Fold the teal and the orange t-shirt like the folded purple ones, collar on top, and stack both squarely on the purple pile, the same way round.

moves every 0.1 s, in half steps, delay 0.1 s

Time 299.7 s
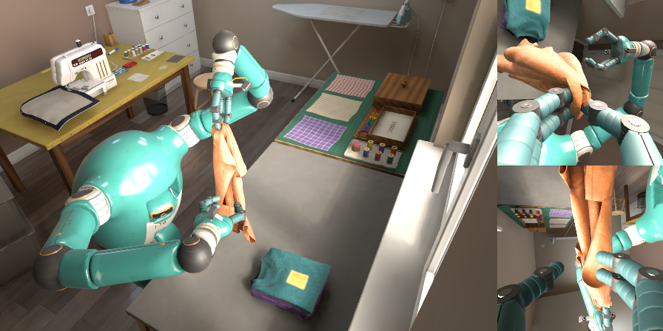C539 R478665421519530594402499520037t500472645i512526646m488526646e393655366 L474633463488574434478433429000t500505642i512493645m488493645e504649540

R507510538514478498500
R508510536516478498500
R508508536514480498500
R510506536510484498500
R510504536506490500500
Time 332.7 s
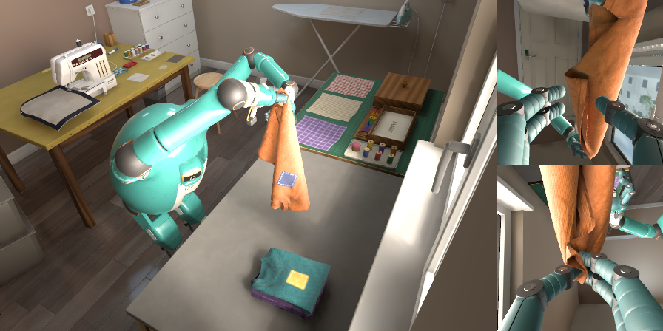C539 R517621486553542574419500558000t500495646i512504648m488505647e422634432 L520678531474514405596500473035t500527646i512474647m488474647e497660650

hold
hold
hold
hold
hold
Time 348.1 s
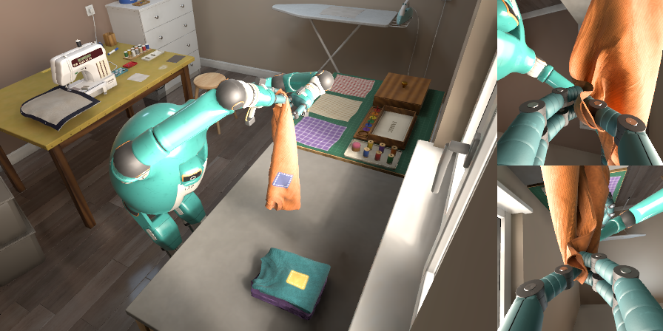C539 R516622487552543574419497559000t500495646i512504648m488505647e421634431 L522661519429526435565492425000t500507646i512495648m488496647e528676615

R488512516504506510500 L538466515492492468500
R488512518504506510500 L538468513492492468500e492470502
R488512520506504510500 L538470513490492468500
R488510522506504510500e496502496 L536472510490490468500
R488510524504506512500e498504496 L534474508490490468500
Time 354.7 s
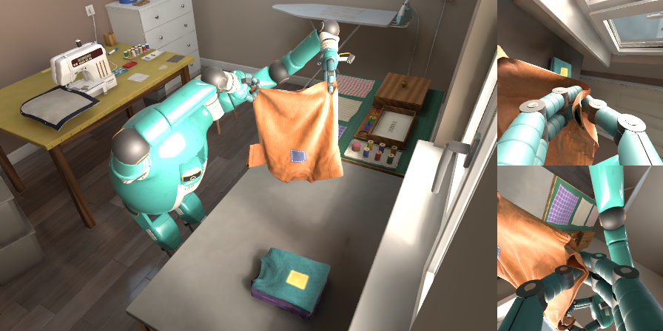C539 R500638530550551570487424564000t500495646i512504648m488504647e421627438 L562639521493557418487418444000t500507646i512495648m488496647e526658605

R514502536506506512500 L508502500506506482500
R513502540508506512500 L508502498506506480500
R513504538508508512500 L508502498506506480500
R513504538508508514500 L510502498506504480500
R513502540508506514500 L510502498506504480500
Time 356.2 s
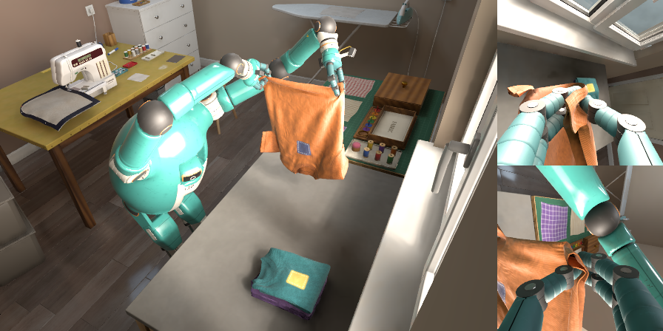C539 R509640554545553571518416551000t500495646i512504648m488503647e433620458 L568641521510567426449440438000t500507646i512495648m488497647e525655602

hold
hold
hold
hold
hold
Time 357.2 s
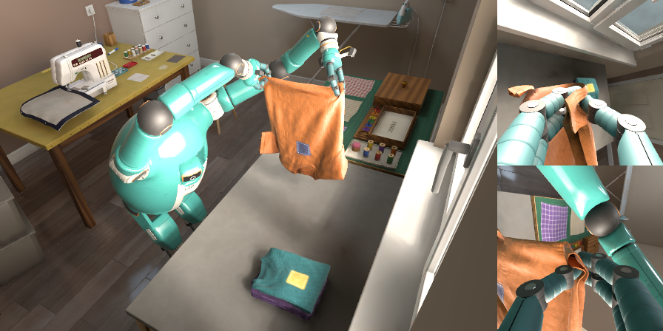C539 R509640554546553571518416551000t500495646i512504648m488503647e433620458 L568641521510567426449440438000t500507646i512495648m488497647e525655602

hold
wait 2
B500503500
B500508500
B500514500
B500519500
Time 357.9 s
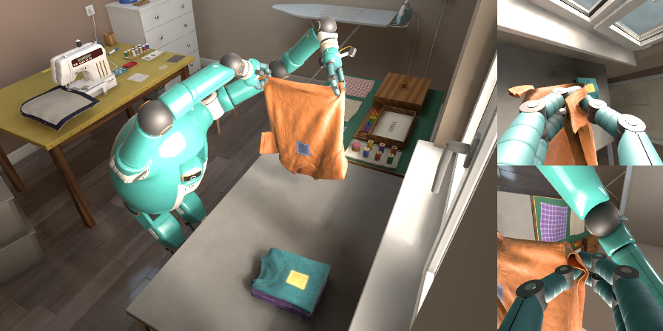C539 R509639555546553572518416551000t500495646i512504648m488503647e434620459 L568641521510567427449440438000t500507646i512495648m488497647e526655603

B500524500
B500528500
B500531500
B500534500
B501536500
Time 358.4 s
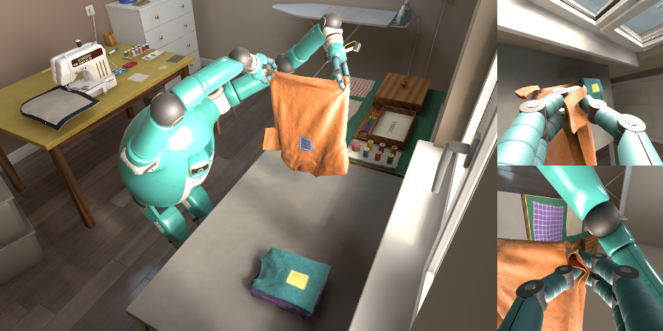C539 R517639568546553572518416551000t500495646i512504648m488503647e443620474 L576641535510567426449440438000t500507646i512495648m488497647e535655618

B501537499
B500536499
B500535500
L498500500500500498500 B500534500
R498500500 L500500500 B500532500
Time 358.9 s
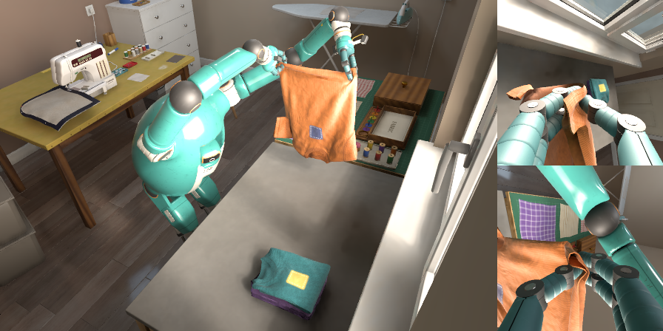C539 R527640584546553571518416551000t500495646i512504648m488503647e451620487 L586641550510567426449440438000t500507646i512495648m488497647e543655631

B500528500
B500524500
B500520500
B500515500
B500509500
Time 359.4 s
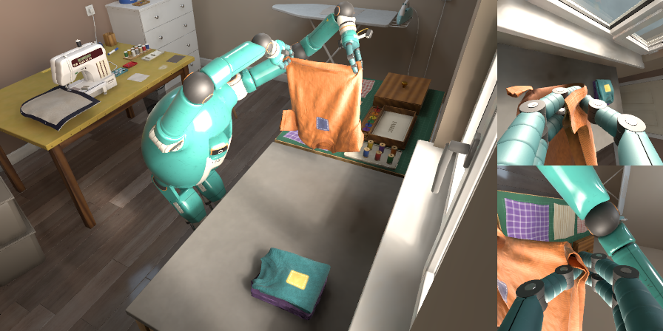C539 R534640596546553571518416551000t500495646i512504648m488503647e458620500 L593641563510567426449440438000t500507646i512495648m488497647e550655644

B500504500
hold
hold
hold
hold
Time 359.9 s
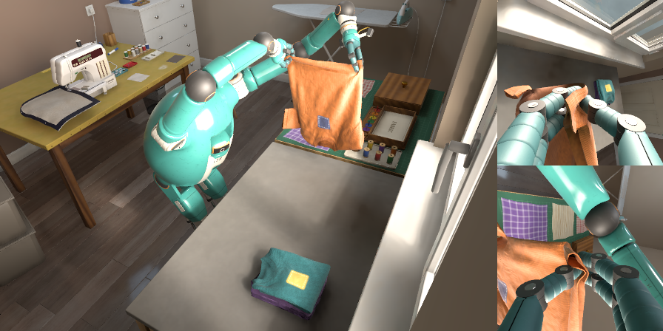C539 R535640598546553571518416551000t500495646i512504648m488503647e459620502 L594641565510567426449440438000t500507646i512495648m488497647e551655646

hold
hold
hold
hold
hold
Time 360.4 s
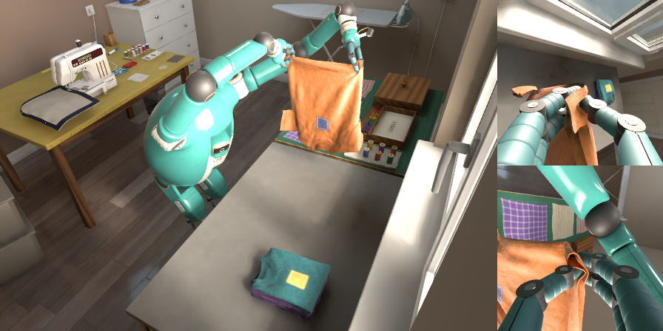C539 R535640598546553571518416551000t500495646i512504648m488503647e459620502 L594641565510567426449440438000t500507646i512495648m488497647e551655646

L500500500
hold
hold
hold
hold
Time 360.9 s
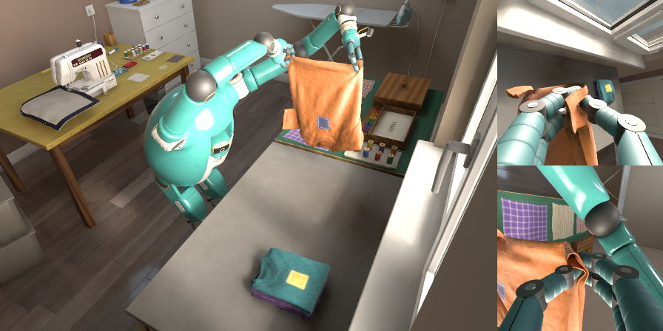C539 R535640598546553571518416551000t500495646i512504648m488503647e459620502 L594641565510567426449440438000t500507646i512495648m488497647e551655646

hold
hold
hold
hold
hold
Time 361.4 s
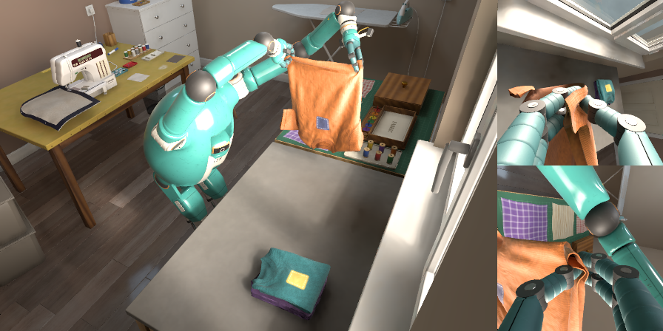C539 R535640598546553571518416551000t500495646i512504648m488503647e459620502 L594641565510567426449440438000t500507646i512495648m488497647e551655646

hold
hold
hold
hold
hold
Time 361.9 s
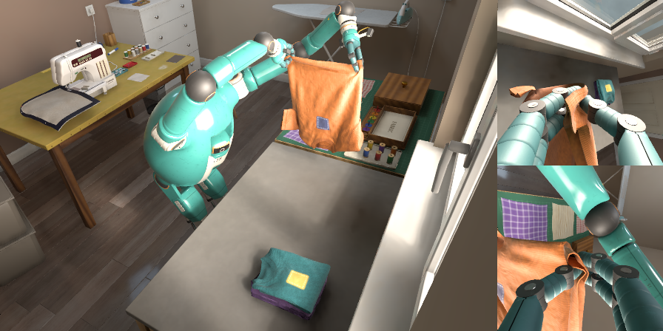C539 R535640598546553571518416551000t500495646i512504648m488503647e459620502 L594641565510567426449440438000t500507646i512495648m488497647e551655646

hold
hold
hold
R500512500 L500512500
R500526500502500504500 L500526500500502500500
R502542500504500506500 L502542500500504502500
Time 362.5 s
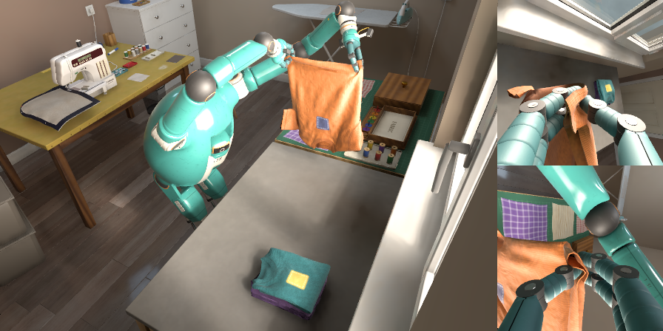C539 R535640598546553571518416551000t500495646i512504648m488503647e459620502 L594642565510567426449440438000t500507646i512495648m488497647e551655647

R502552498504502506500 L500550500500504502500
R500554498504502506500 L500552500500504502500
R498550500504500506500 L498550500500504500500
R496548496502500506500 L496546496504502498500
R494546490498500506500 L492544490508498496500
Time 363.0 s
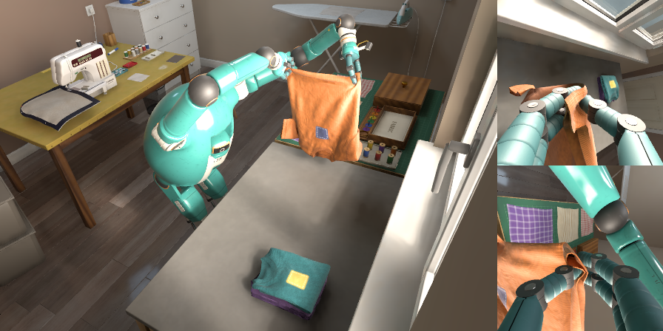C539 R535655598543553573523415548000t500495645i512504648m488503647e462624499 L594656565507567426447440440000t500507646i512495648m488497647e553664653

R490540482496500504500 L488542482510496494500
R486540476494500502500 L486540476510496492500
R482540470494500502500 L482538470510496494500
R478536468496500504500 L478538464510496494500
R477536462496500504500 L477536460512498494500
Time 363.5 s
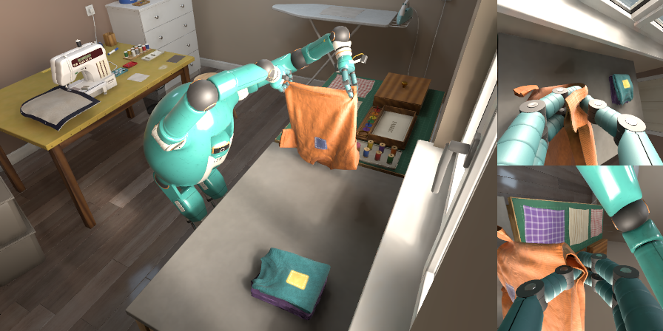C539 R532665593542557571525418551000t500495645i512504648m488503647e460625495 L591666560512573432446448434000t500507646i512495648m488497647e553666654

R475536458496500504500 L477536456512498494500
R475536456496500504500 L475534454510496494500
R475534456494500504500 L475534454510496492500
R473534458 L475534454510496492500
R473534458494500502500 L475534454510498494500
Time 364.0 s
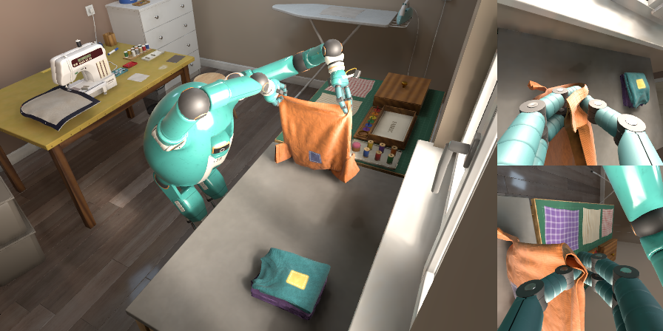C539 R525675581540561568528421554000t500495645i512504648m488503647e452627485 L583677547520579442445459427000t500507646i512495648m488497647e555666644

R475534460494500504500 L475534456510498494500
R477534462 L477534460510496494500
R478536464496500504500 L479536462510496494500
R478536464494500504500 L480536464510498494500e500498466
R478536466494500504500 L480536464510498496500e501498462
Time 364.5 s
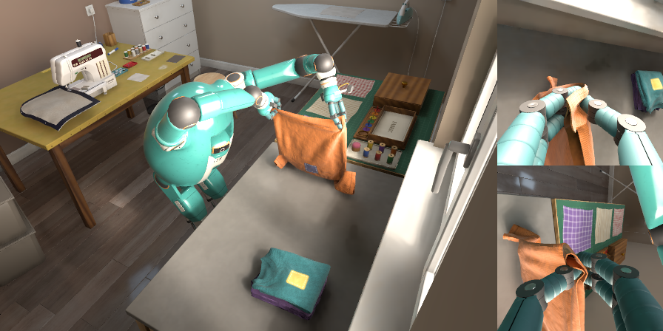C539 R519685570539565565530424558000t500495645i512504648m488503647e446630478 L577687536525583450445470422000t500507646i512495648m488497647e556666634

R478536466494498504500e484520474 L478534464508496496500e499500460
R480536464 L479536462508496496500
R480534464496500504500 L479536462510498496500
R478532466494500504500 L481534462510498496500
R478534466494500504500 L478534464508498494500
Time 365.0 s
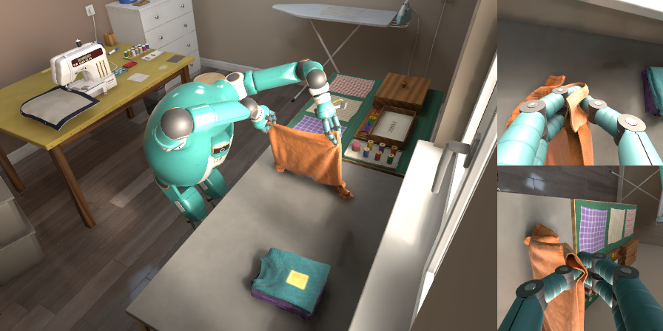C539 R513695560536569563532428561000t500495645i512504648m488503647e441635471 L571696527529586458446479418000t500507646i512495648m488497647e556667622

R476536464494500504500 L478534464508498494500
R478534464 L479534462510498496500
R478534464496500502500 L479534460510496496500
R478532464494500504500 L479534462508496496500
R482526472 L482526470506498496500
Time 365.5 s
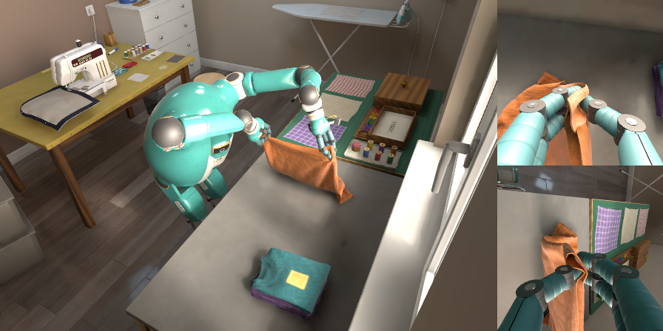C539 R507704550535573559533431565000t500495645i512504648m488504647e435640466 L565706516534588467448488416000t500507646i512495648m488497647e553668608

R488518482496500502500 L488518480506498496500
R492510490 L494510490
hold
hold
hold
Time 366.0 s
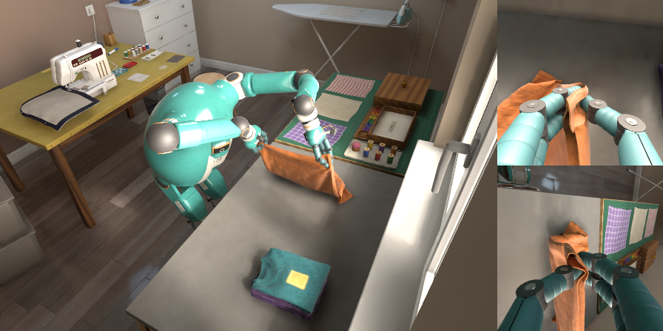C539 R505708547534574558534433566000t500495645i512504648m488504647e433641465 L563709513536588470448492415000t500507646i512495648m488497647e552669604

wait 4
R502500502 L502500500 B500499500
R502500504 L504500502 B500498500
R502500506 L504500504 B500497500
R504500508 L504500508 B500495500
R506500510 L506500510 B500494500
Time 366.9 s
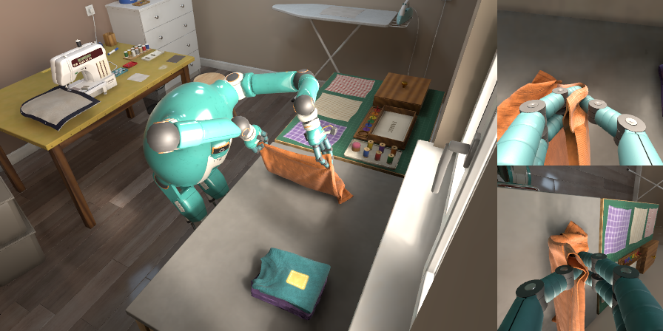C539 R505708547534574558534433566000t500495645i512504648m488504647e433640465 L563709513536588470448492415000t500507646i512495648m488497647e552669604

R506500512 L508500512 B500493500
R508500514 L508500514 B500492500
R510500516 L510500516 B500491500
R510500518 L512500516 B500490500
R510500520 L512500518 B500488500
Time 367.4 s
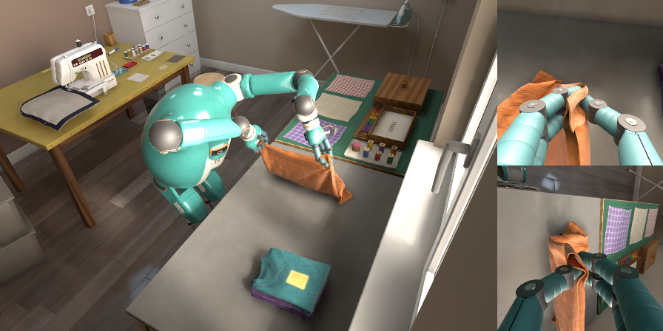C539 R505708547534575558534433566000t500495645i512504648m488504647e436638464 L563709513536588470448492415000t500507646i512495648m488497647e551669604

R512500520 L512500520 B500487500
R512500522 L514500522 B500487499
R514500524 L516500524 B500486499
R516500526 L516500526 B500485500
R516500526 L516500526 B500485500
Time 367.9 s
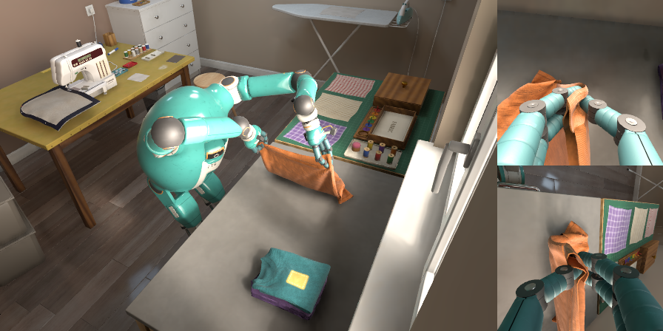C539 R505708547534575557534433566000t500495645i512504648m488504647e439635462 L563709513536588470448492415000t500507646i512495648m488497647e549670604

R516500526 L516500526 B500484500
R516500528 L518500528 B500484500
R516500528 L518500528 B500483500
R516500530 L518500528 B500483500
R516500530 L518500528 B500483500
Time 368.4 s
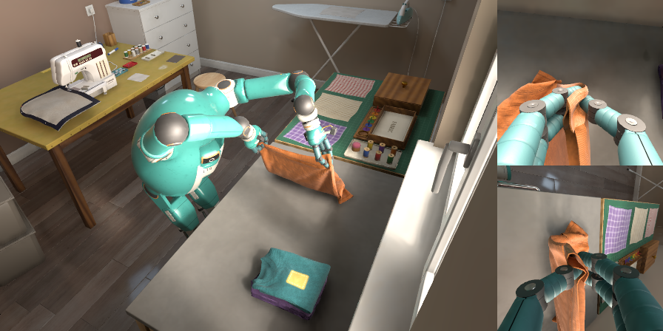C539 R505708547534575558534433566000t500495645i512504648m488504647e442631462 L563709513536588470448492415000t500507646i512495648m488497647e546670604

R518500528 L518500530 B500483500
R518500530 L518500530 B500483500
R516500530 L518500528 B500483500
R516500528 L516500526 B500484499
R516500526 L516500526 B500484499
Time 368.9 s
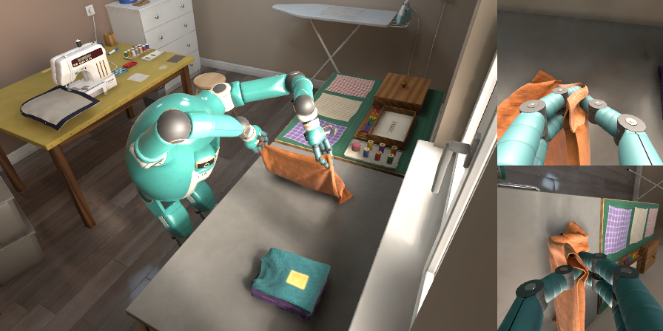C539 R505708547534575558535433566000t500495645i512504648m488504647e444629462 L563709513536588470448492415000t500507646i512495648m488497647e542671604

R516500528 L518500528 B500484500
R514498526 L516500526 B500485500
R514500524 L514500524e498492524 B500486500
R514500524 L514500522 B500487500
R512500522 L514500522 B500487500
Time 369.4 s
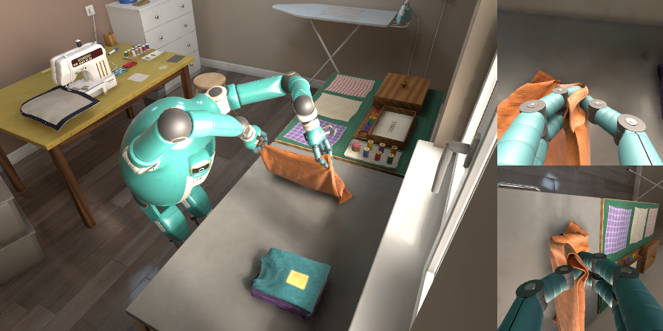C539 R505708546534574558535433566000t500495645i512504648m488504647e445628462 L563709513536588470448492415000t500507646i512495648m488497647e537670604

R512500520 L512502520 B500488500
R510500518 L512500518 B500489500
R510500516 L512500516 B500490500
R508500516 L510500516 B500491500
R506500512 L508500512 B500493500
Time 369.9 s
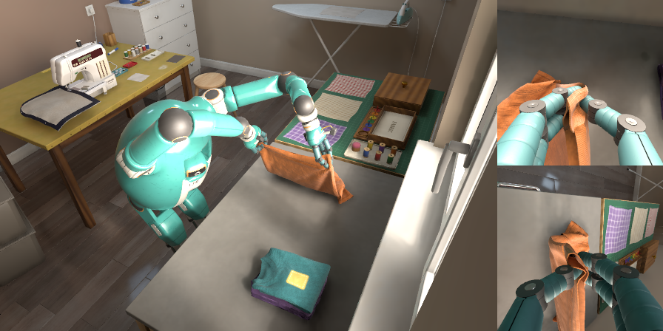C539 R505708546534574558535433566000t500495645i512504648m488504647e445628461 L563709512536588470448492415000t500507646i512495648m488497647e534670604

R506500510 L506500510 B500494500
R506500510 L506500508 B500495500
R504500508 L504500506 B500496500
R502500504 L504500504
hold
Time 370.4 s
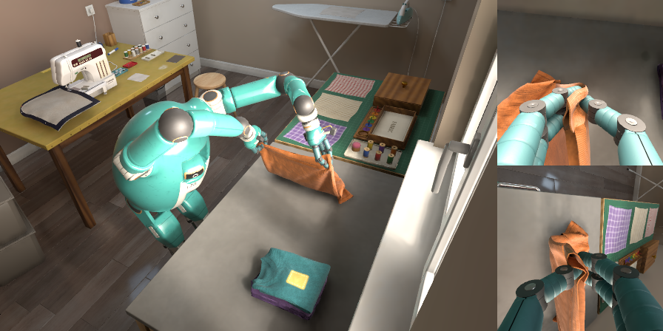C539 R505708546534574558535433566000t500495645i512504648m488504647e445628461 L563709512536588470448492415000t500507646i512495648m488497647e533670603

hold
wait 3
L500500500
R500500500
R496506494 L498506496502500500500
R492512488 L494514488504500500500
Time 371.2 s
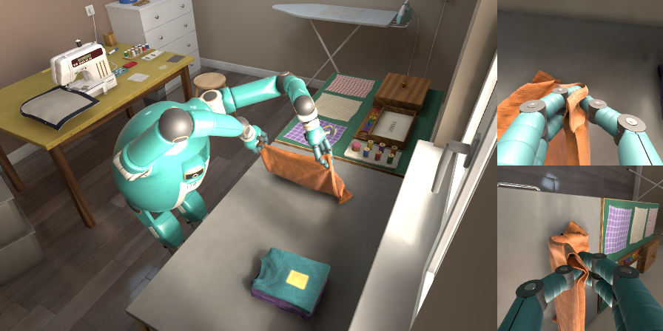C539 R505708546534574558535433566000t500495645i512504648m488504647e445628461 L563709513536588470448492415000t500507646i512495648m488497647e533670603

R486522480500498500500e494498494 L490522480506498500500
R482528472498498500500e492496492 L486528474508498500500
R480532468498498500500e492498490 L484532470510498500500
R480534466498496500500e492502488 L482534470510498500500
R480534466 L484536470508498502500
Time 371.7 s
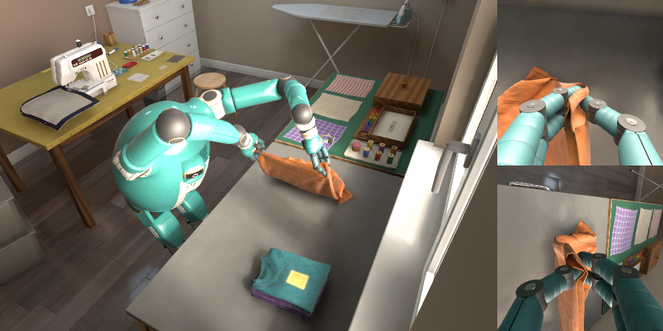C539 R501715539533575557533434567000t500495645i512504648m488504647e443628458 L560716506536590477449498414000t500507646i512495648m488497647e534672593

R480532468498498500500 L484532470508498502500
R480532468498498500500 L482532470510498500500
R480532468498498500500 L482532470510498500500
R478532466498496500500 L484532468510498500500
R478532466 L482532468508498500500
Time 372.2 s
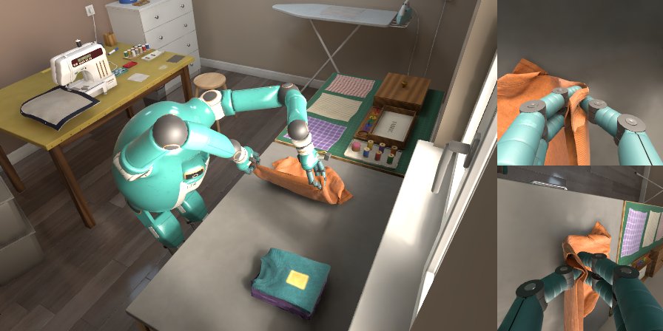C539 R496723531532575557531435569000t500495645i512504648m488504647e442630454 L555724500535592485451504413000t500507646i512495648m488497647e534675583

R480532468498498500500 L482532468508498500500
R478532468498498500500 L482532470510498502500
R478532468498498500500 L482530470510500502500
R480532466498498500500 L482530468510500500500
R480532466498496500500 L482532468508498500500
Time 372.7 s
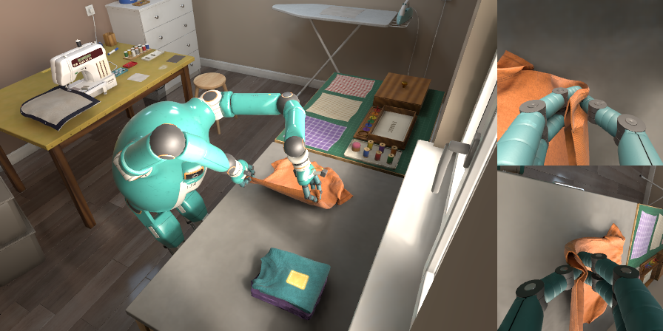C539 R490732521531576557529436571000t500495645i512504648m488504647e440634447 L550734491534594494451512413000t500507646i512495648m488497647e531679567

R478532466498496502500 L482532468508498500500
R478532466498496502500 L482532468506498498500
R480532466496496502500 L480532468506500498500
R480532468 L480532468506500500500
R480530468496498502500 L480530468506498500500
